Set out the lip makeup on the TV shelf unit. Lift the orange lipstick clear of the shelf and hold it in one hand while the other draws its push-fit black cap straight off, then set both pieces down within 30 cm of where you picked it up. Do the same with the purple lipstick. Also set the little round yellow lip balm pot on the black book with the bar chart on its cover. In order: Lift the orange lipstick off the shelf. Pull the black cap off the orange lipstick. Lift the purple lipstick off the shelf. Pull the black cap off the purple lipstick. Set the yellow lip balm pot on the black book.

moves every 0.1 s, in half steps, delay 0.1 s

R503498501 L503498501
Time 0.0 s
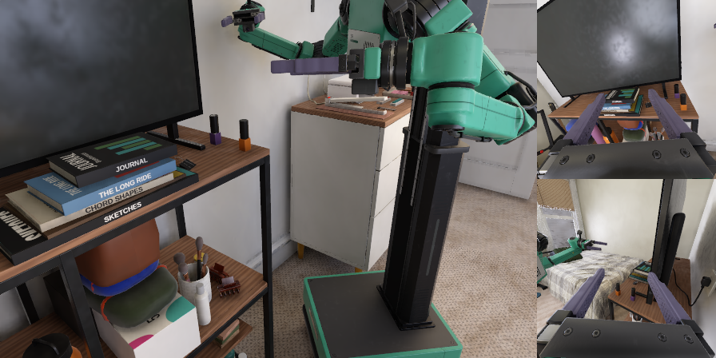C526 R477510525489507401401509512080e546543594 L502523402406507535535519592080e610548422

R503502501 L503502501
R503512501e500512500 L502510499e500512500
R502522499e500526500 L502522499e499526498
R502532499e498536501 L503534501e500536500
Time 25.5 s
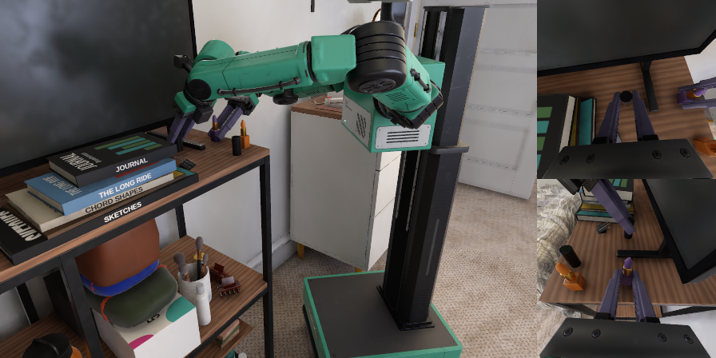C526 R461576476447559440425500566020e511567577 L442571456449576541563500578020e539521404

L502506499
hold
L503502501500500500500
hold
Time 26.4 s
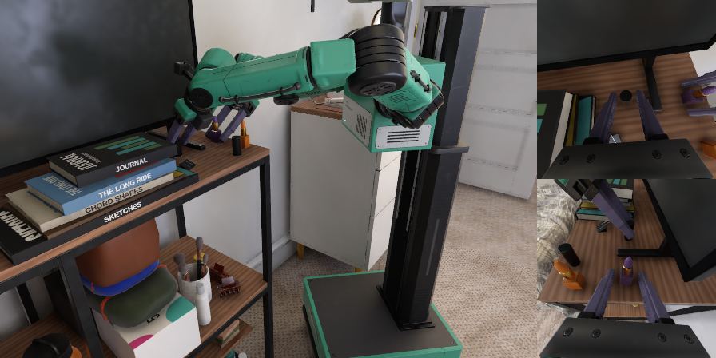C526 R461577476447559440425500566044e511568577 L441573456449575541562500578039e539521404

R505490502 L506492499
R506480504 L514484493
R508462507 L527474483
R512440512 L541466470500502500500
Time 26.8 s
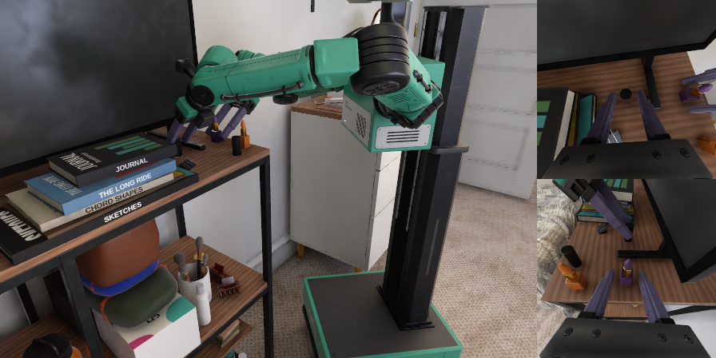C526 R462572477447559440425500566044e510566577 L444570454448575541562500578039e543521402

R524430524503498496500 L559462457500506500500
R538436539507494492500 L574468446501512502500
R545460549511492490500 L582480439503516501500
R547496553515492489500 L588492437503518501500
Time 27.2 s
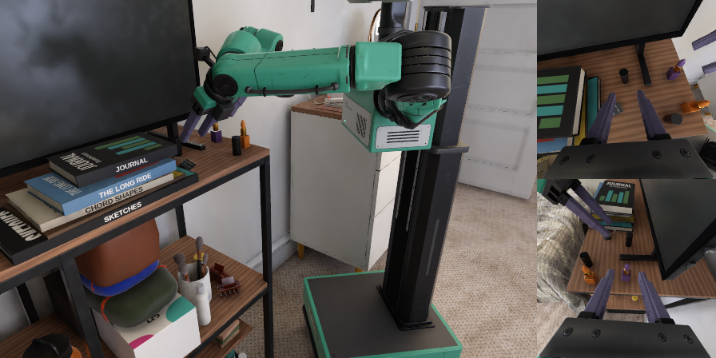C526 R468560483450563440423500564044e510561578 L457564444450574545567501574039e553523395

R538534544513492490500 L589500436503520501500
R523568529508496494500 L592502437504522503500
R508592516505498496503 L588504439503522501500
R499604507 L580504445502520499500
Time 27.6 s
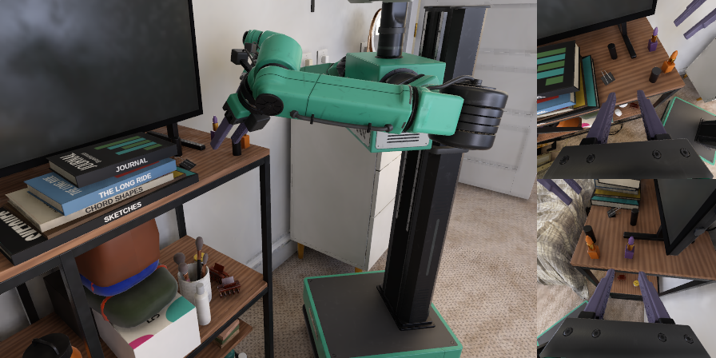C526 R474570491457570444421500561044e515561585 L476564430455571554577501564039e570539387

R495608504502502499504 L563502455502516499500
R495610504 L546500470502512499500
R495608503500502500500 L527500483
R495608503 L513498494
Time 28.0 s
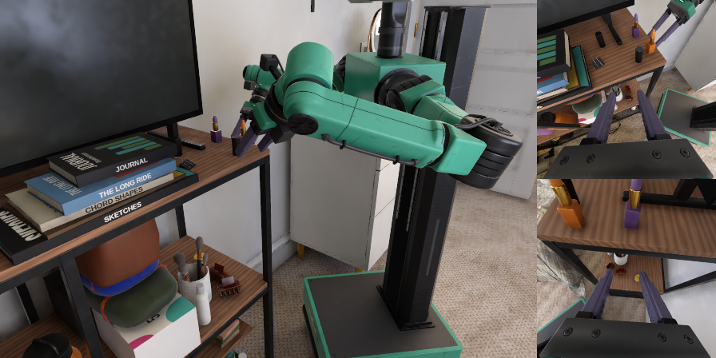C526 R473595491457571445421500562048e522569590 L488564421460570560583500556039e577553386

R491606504500504500503 L504498500
R483602510
R470594516498504501500 L503500501500502500500
R458584524499506503500
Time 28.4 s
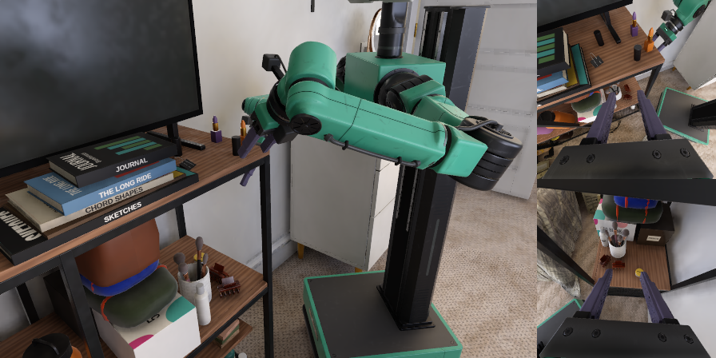C526 R468621493455571445423501564051e528577590 L489564421461570560584500555039e577554386

R456582529499508503504
R463584530500510500500
R473588523500512500500
R484594512499512503500
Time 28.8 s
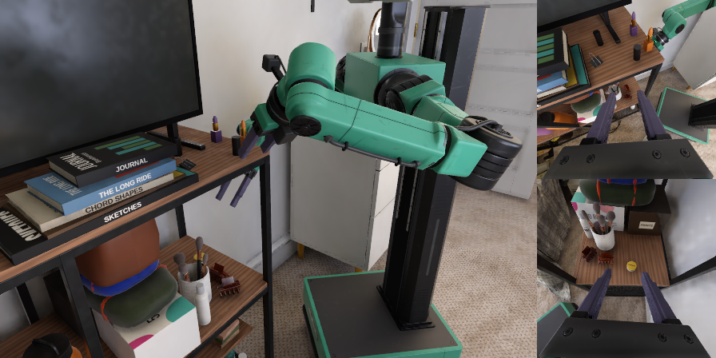C526 R460640499451571449427500569055e530583588 L489565421461570560584500555039e577553386

R483594497494514507500
R474588483486514513500
R468578475483514517500 L501498502
R465566472483514521500
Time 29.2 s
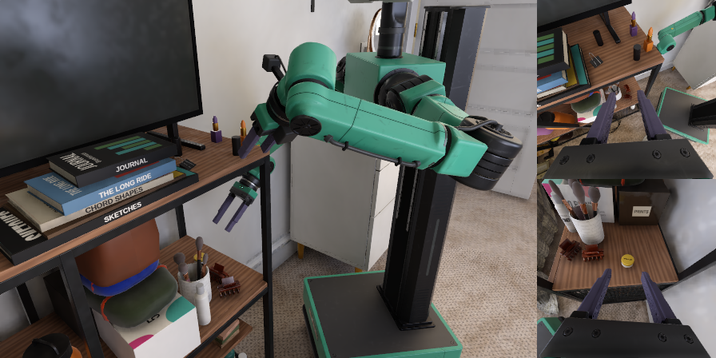C526 R455660496441562448434500575055e532593578 L488564421461570560584500555039e577553386

R471550476484510518500
R482532484490506511500
R487514491494504507500
hold
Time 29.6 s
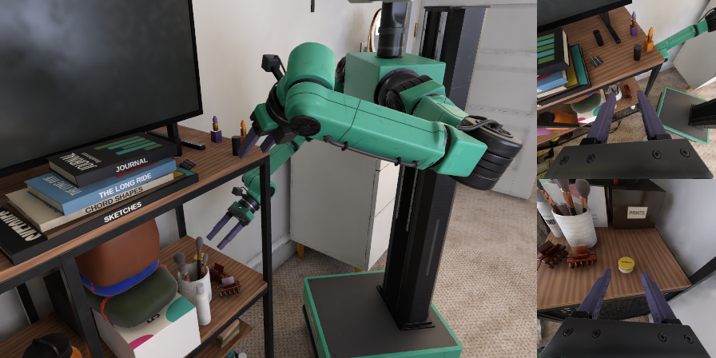C526 R450669492433552447438500579055e531598569 L488565420461570560584500555039e577553386

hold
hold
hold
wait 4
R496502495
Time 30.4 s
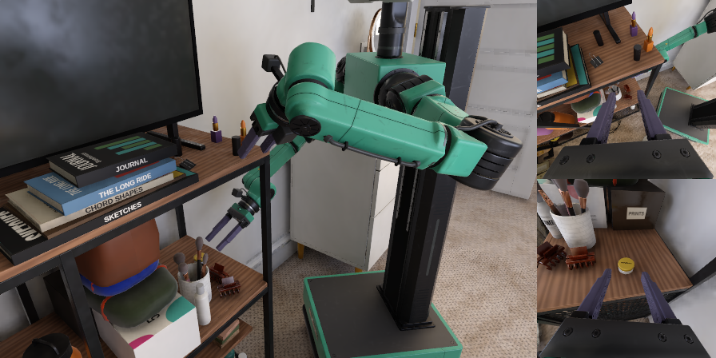C526 R450669491433552447438501579055e532598568 L488565421461570560584500555039e577553386

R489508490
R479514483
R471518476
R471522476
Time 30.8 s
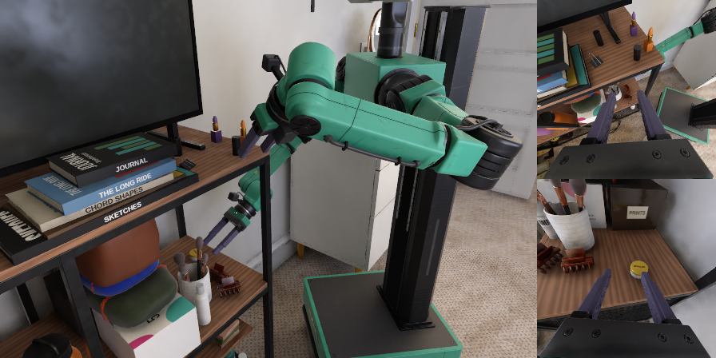C526 R446671488433551447438501579055e528597564 L488565421461570560584500555039e577553386

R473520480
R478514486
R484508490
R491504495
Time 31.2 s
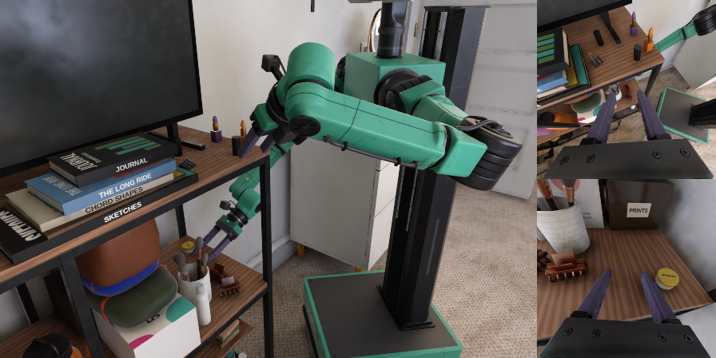C526 R440676484433551447438501579055e519593549 L488565420461570560584500555039e577553386

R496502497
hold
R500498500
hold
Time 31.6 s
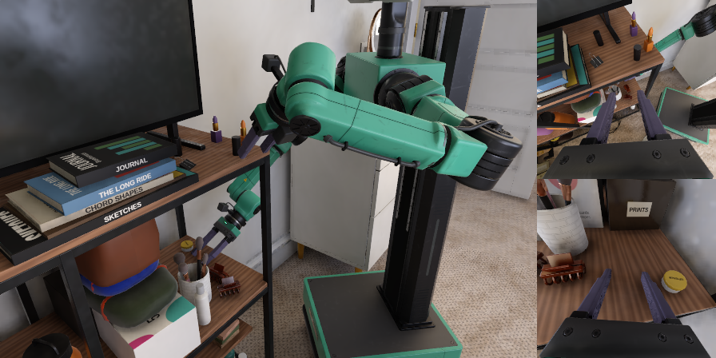C526 R439676483433552447438501579055e518592546 L488565421461570560584500555039e577553386

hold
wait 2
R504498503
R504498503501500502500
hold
